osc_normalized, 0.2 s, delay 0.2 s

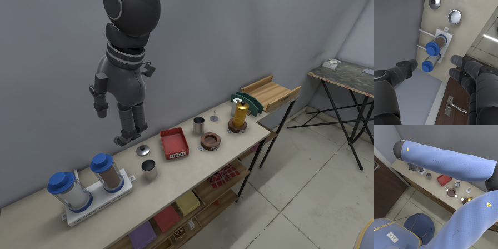R 680 126 344, 31 26 -91, -93 -10 -35, 66, tips 0 -49 177, 15 39 178, -15 39 178. Base. Camera 332 200 620, 55 -50 -68, -68 -73 -1

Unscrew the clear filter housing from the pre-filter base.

[0.074, 0.066, -0.071, 0.080, 0.186, -0.578, 0.33, 0.000, 0.035, 0.000, 0.000, 0.002, 0.000, 0.000, 0.002, 0.000, 0.000, 0.000, 0.000]
